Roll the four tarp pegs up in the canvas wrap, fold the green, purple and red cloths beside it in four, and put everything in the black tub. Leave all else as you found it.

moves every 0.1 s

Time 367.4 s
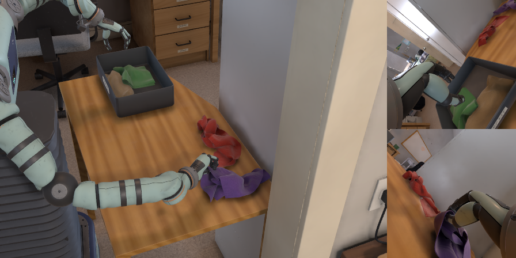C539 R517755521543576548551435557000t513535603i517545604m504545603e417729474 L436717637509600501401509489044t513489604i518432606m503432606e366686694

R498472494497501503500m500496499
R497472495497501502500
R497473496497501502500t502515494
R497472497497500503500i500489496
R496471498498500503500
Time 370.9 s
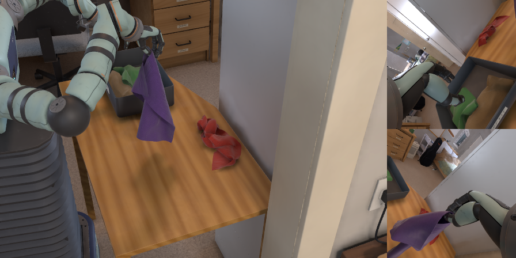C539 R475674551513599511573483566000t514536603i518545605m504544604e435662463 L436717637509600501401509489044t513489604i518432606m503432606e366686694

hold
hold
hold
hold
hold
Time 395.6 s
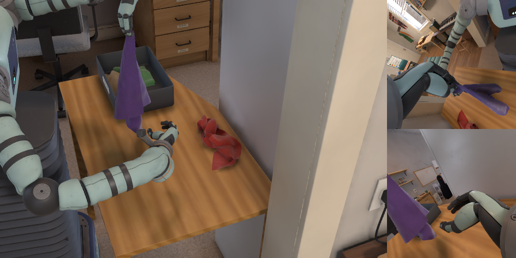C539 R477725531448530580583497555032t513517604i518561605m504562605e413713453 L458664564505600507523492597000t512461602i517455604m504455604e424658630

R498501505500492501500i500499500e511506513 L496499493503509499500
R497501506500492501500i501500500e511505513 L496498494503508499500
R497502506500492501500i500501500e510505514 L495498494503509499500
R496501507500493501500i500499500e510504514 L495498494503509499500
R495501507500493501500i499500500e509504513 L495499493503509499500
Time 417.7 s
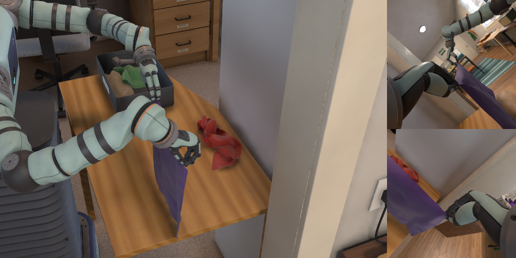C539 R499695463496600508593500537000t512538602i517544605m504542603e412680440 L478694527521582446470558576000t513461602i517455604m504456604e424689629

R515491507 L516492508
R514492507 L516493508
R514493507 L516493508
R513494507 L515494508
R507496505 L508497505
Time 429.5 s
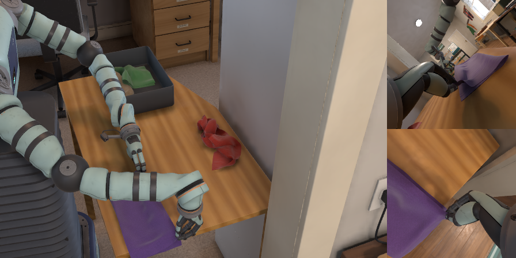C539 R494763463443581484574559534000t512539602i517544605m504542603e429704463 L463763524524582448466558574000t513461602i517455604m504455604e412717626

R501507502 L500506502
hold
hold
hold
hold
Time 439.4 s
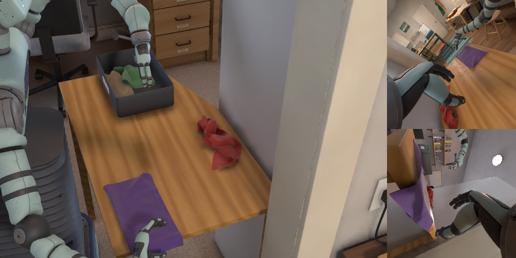C539 R483759457564552557490432572064t513501604i518577605m503578605e400748454 L464714579503600491470509595049t512491605i518430605m504430605e405634638

R497498504 L497499504 B500497500
R497498504 L497499505 B501496500
R497499505 L497499505 B501495500
R497500507 L497500506 B501494500
R497499508 L497499508 B501492500
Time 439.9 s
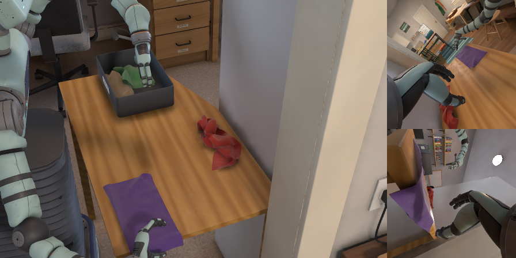C539 R482760457564552557491432573064t513501604i518577605m503578605e399749453 L464714579503600491470509595049t512491605i518430605m504430605e405634638

R496498509 L496498509 B501491500
R496498509 L496499510 B501490500
R495498510 L495499511 B501489500
R495498512 L495499512 B501488499
R495499513 L495499512 B501488499
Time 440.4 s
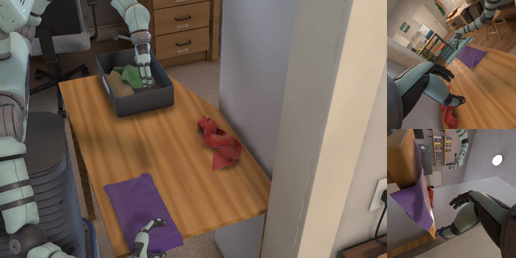C539 R482759457564552557491432573064t513501604i518577605m503578605e397753450 L464714578503600491470509595049t512491605i518430605m504430605e405634636

R495499513 L495499513 B501487500
R495498514 L494499515 B502486500
R494498515 L494498514 B502485500
R495498515 L495498514 B502484500
R494499515 L494499515 B502484500
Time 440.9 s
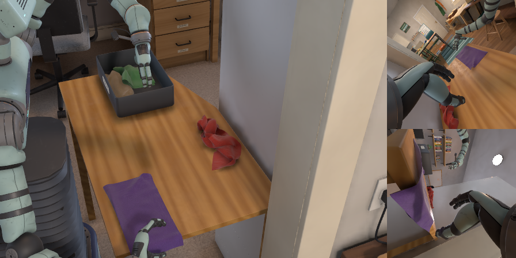C539 R482759457564552557491432573064t513501604i518577605m503578605e395757446 L464714578503600491470509595049t512491605i518430605m504430605e404634634

R494499515 L494499516 B502484500
R494498516 L494499517 B501483500
R494497517 L493499517 B501483500
R493498516 L493498515 B502484499
R494499516 L494499516 B502484499
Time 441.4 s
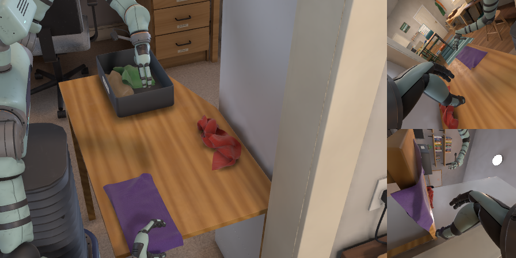C539 R482759456564552557491432573064t513501604i518577605m503578605e393760441 L464714578503600491470509595049t512491605i518430605m504430605e403634631

R495499516 L495499517 B502483500
R494498516 L494499515 B502484500
R494498515 L494498514 B502484500
R494498515 L494499515e494505512 B502485500
R495499514 L494499515e494507514 B501485500
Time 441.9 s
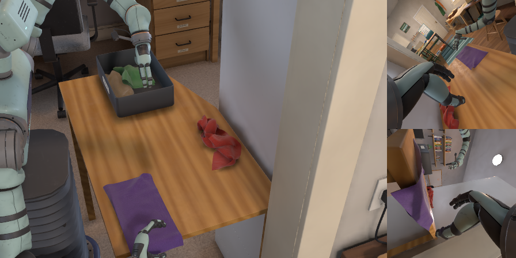C539 R482759456564552557491432573064t513501604i518577605m503578605e392763437 L465714578503600491470509595049t512491605i518430605m504430605e401635628

R495499514 L495499514e495506512 B501486500
R495498513 L495498513e495505510 B501487500
R495498512 L495498512e495505509 B502488500
R496498511 L495499511e496505509 B502488500
R496498510 L496499510e496504508 B501489500
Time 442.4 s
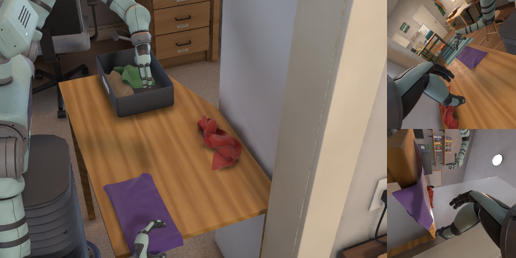C539 R482759456564552557491432573064t513501604i518577605m503578605e392765434 L465714577503600491470509595049t512491605i518430605m504430605e400638628

R496499509 L497499509e497504507 B501491500
R496499507 L496499508e497504506 B501492499
R497498507 L496498507e498503504 B501493499
R497499506 L497499506e498503503 B500494500
R498498505 L498498505e499503503 B500496500
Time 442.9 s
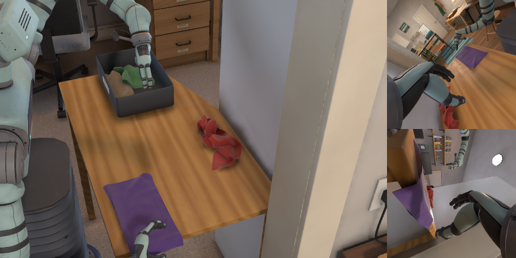C539 R482760455564552557491432573064t513501604i518577605m503578605e391767432 L465714577503600491470509595049t512491605i518430605m504430605e399639627

R498498503 L498498503 B500497500
R498498502 L498498502
hold
L499499501
hold
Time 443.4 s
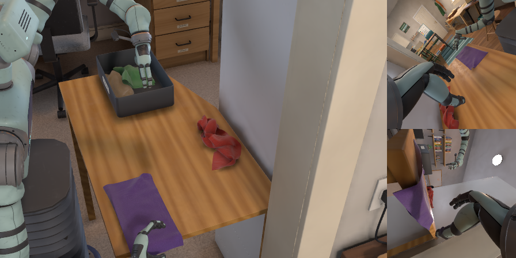C539 R482760455564552557491432573064t513501604i518577605m503578605e391767432 L465714577503600491470509595049t512491605i518430605m504430605e398640627

hold
R499499500500499500500i500501500
R501502501501495503500t500498500i500502500m500502500
R503506503502491506500t500497500i500503500
R504508503502489507500t500497500i500503500m500503500
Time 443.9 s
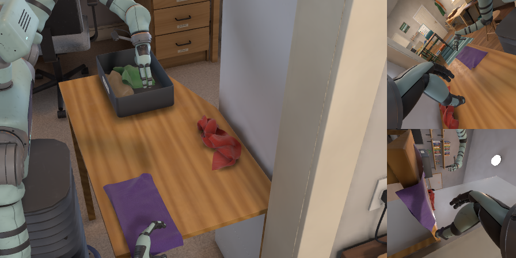C539 R483761456557554562489430571067t513499604i518579605m503579605e394765429 L465714577503600491470509595049t512491605i518430605m504430605e398640627

R503507503502489507500t500498500i500503500
R502507504502489507500t500497500i500503500m500503500
R502506504502489506500
R501506504502489507500t500497500i499503500m501503500
R501506504502489507500m501503500
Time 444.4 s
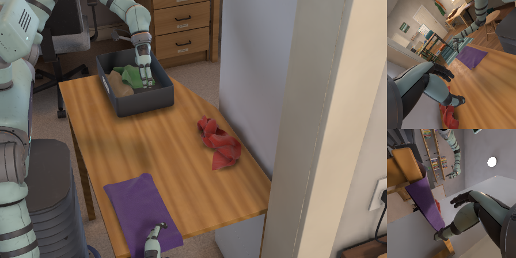C539 R484766458535557574484425565076t512495604i518584605m503583605e404761423 L465714577503600491470509595049t512491605i518430605m504430605e398640627

R500506504501490505500i500502500
R499506504501492504500t500499500m500502500
R499505505501493504500
R498505504500493504500t500499500i500501500m500502500
R498504505500493504500m500501500
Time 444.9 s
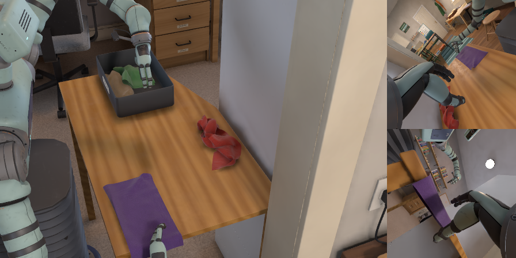C539 R483770461518557580480422560080t512493604i518586605m504586605e412757421 L465714577503600491470509595049t512491605i518430605m504430605e398640627

R498503505501493503500
R498501506501496502500
R497500506
R496500507
R496499507
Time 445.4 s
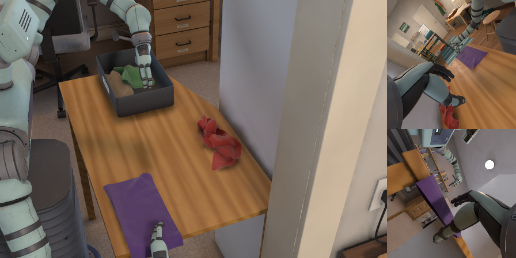C539 R482772464511557582479421558081t512493604i518586605m504586605e414757422 L465714577503600491470509595049t512491605i518430605m504430605e398640627

R496499508
R496499508
R496499508
R496499508
R497498506
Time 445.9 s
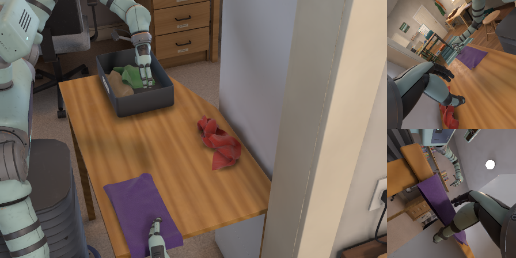C539 R480772468511557582479421558081t512493604i518586605m504586605e412759424 L465714577503600491470509595049t512491605i518430605m504430605e398640627

hold
hold
R499499500
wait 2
R499499500
R500499499
hold
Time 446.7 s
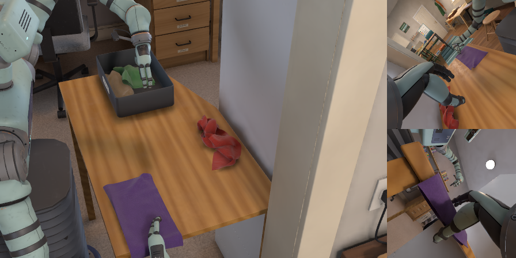C539 R480772469511557582479421558081t512493604i518586605m504586605e412759424 L465714577503600491470509595049t512491605i518430605m504430605e398640627

R499499500
hold
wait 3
R500500498502501500500
R501502496504502501500
R501502497504502501500
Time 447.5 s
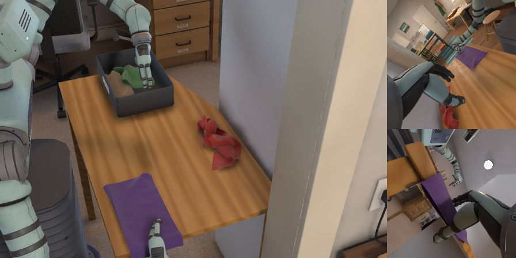C539 R481773468512554583481419556081t512493604i518586605m504586605e412760424 L465714577503600491470509595049t512491605i518430605m504430605e398640627

R500501498504502500500
R499501498504502500500
R499501499504502501500
R499500500504502501500
R499499501504502500500
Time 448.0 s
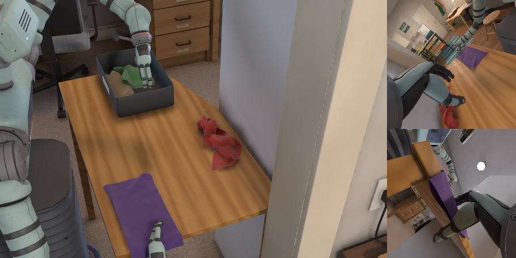C539 R481774467514548587484415550081t512493604i518586605m504586605e411761426 L465714577503600491470509595049t512491605i518430605m504430605e398640627

R498499503503502500500
R497499504503502501500
R497499505503502500500
R497499505503502500500
R498499503
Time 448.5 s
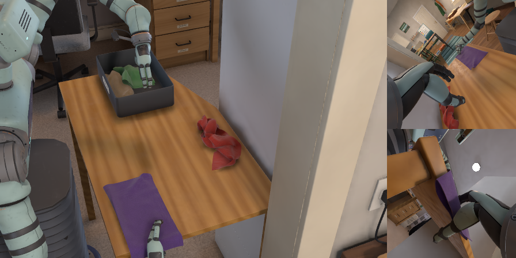C539 R480774469517543589486412545081t512493604i518586605m504586605e408763428 L465714577503600491470509595049t512491605i518430605m504430605e398640627

hold
hold
hold
R500495498
R500493496
R501492495e503500501
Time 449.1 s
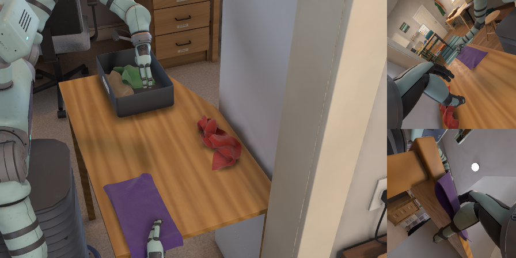C539 R480773469517543589487412545081t512493604i518586605m504586605e408762428 L465714577503600491470509595049t512491605i518430605m504430605e398640627

R501492495i500499500m500499500e503500503
R501493495e503500502
R501493496t500501500m500498500e503500502
R501493496t500504501m500499500e503500502
R500493496t500509502i499500500m500497500e503500502
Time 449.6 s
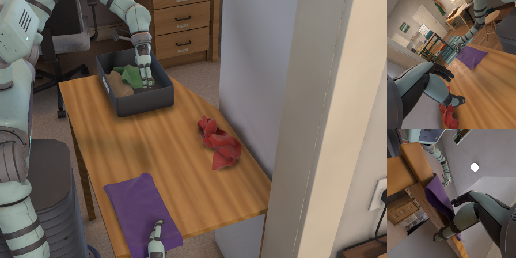C539 R482770466517543589487412545077t512494604i518581607m504585605e410763429 L465714577503600491470509595049t512491605i518430605m504430605e398640627

R500493497t500502500i500501499e502500502
R500493498t500502499i500501499m500495500e503500502
R500493498i501502499e503500501
R500494498t500502499i500500498m500495500e503500501
R500494498t500501500i500503499m500499500e503499502
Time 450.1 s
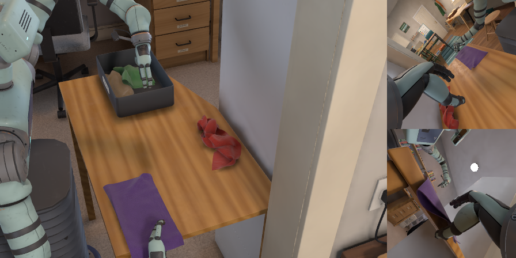C539 R482767464517543589487412545068t513499604i518580607m504579605e410763429 L465714577503600491470509595049t512491605i518430605m504430605e398640627

R500495499499499500500t500508501i500501500m500497500e504499502
R499495499t500504500i500501499m500497500e505500503
R499496499499499500500t500504500i500495499m500495500e505500503
R500496499499498500500t500502500i500494499m500496500e506500503
R499496499t500504500i500496498m500495500e506500504
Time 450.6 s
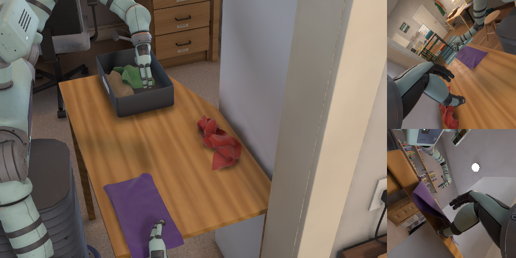C539 R482765464515544588486412546058t513505605i517576606m504574605e412763431 L465714577503600491470509595049t512491605i518430605m504430605e398640627

R499496500499499500500i500494499m500496500e505500504
R500495500499498500500t500505500i500501500m500498500e505499502
R499496499499498500500t500501500i500499500m500498500e506500502
R499496499498499500500t500504500i500496500m500495500e505500503
R500497500498499499500t500504500i500491500e505499503
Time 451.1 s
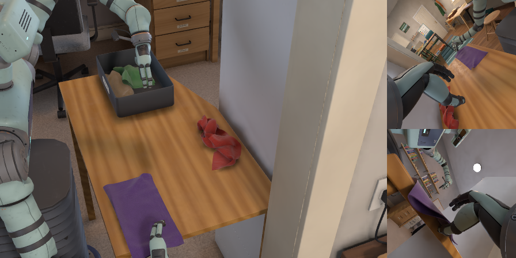C539 R482764463513546588485414548049t513509605i517572605m504569605e414763432 L465714577503600491470509595049t512491605i518430605m504430605e398640627

R500497500498499499500i500494500m500495500e506500504
R499498500499499500500t500504500i500496500m500495500e505500504
R499499499499499500500t500504500i500495500m500495500e504499502
R499499499498499500500t500504500i500495500m500496500e505500504
Rt500504500i500494500m500495500e505501506
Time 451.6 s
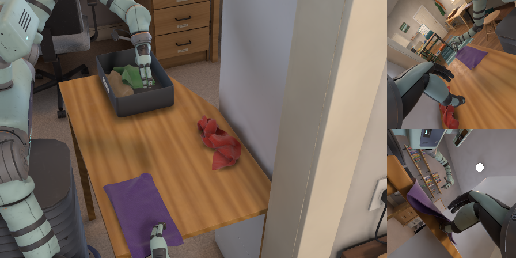C539 R483764463511549587483415550034t513515605i517563606m504561605e415763434 L465714577503600491470509595049t512491605i518430605m504430605e398640627

R499499500t500504500i500495500
Rt500505500i501494500m500496500
R500499500499499500500t500505500
Rt500504499i500497499
R499499500t501510498i499493498m500496499
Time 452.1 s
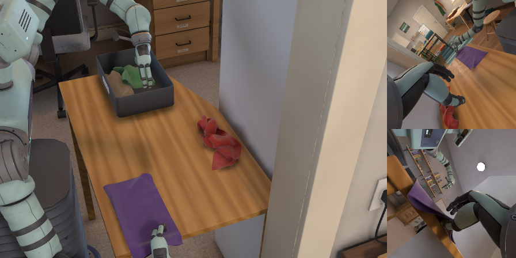C539 R483764463510550586483416551023t513521605i518556606m504557605e416763434 L465714577503600491470509595049t512491605i518430605m504430605e398640627

R499500499499500500500t500504500i500495500m499495500
Rt500503500
Rt499501501i500498501m500496501
R500499499499499500500t499503500i500497500m500496500
R500500499t500504500i500495500m500494500
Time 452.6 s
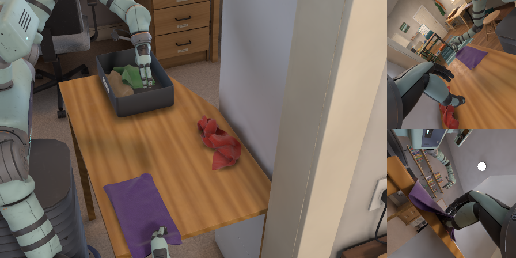C539 R483765462510551586483416552010t513527604i518550605m503550606e417762434 L465714577503600491470509595049t512491605i518430605m504430605e398640627

R499501499t500505500i500495500m500494500
R499501499499500499500t500504500i500495500m500494500
R499500499t500504500i500494499m500494499
R500499499t500505500i500494499m500494499e503501504
Rt500506500i500494499m500494500e502500502
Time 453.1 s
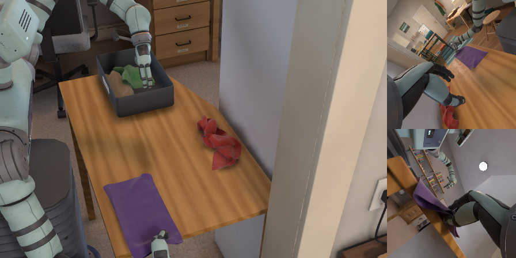C539 R483766462510552585482417553000t513531605i518544606m503543606e417762434 L465714577503600491470509595049t512491605i518430605m504430605e398640627

R499500500t500503499m500496499
Rt501513496i499491497m501494497
Rt502522492i498486494m501491495
Rt502527489i497484492m502490494
Rt503526489
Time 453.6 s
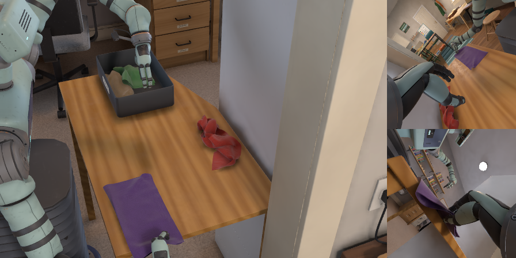C539 R483766462510552585482417553000t511531606i516543606m501542607e417762434 L465714577503600491470509595049t512491605i518430605m504430605e398640627

hold
hold
R499498500i497485493
R499497500
R499493501499500500500
R499488502
